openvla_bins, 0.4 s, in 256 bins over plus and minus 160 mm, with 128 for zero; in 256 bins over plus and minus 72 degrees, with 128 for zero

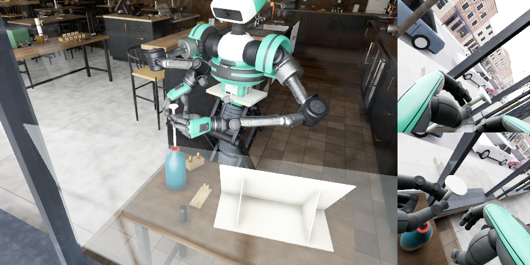R -92 -72 1073, -3 86 50, -97 10 -22, 46, tips 15 17 124, 24 77 125, 6 77 125, -10 40 66, -22 39 60. L -89 -58 986, -86 -29 43, 51 -43 74, 3, tips 15 -37 124, 24 -55 126, 6 -55 125, -10 -43 56, -22 -42 51. Base. Camera 802, 2 -86 -52

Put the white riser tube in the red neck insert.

128 128 128 128 128 128 123 128 128 128 128 128 128 128 128 128 128 128 128 128 128 128 128 147 139 129 128 128 1 129 130 129 129 127 128 128 128 128 128 128 128 128 128 128 128 128 128
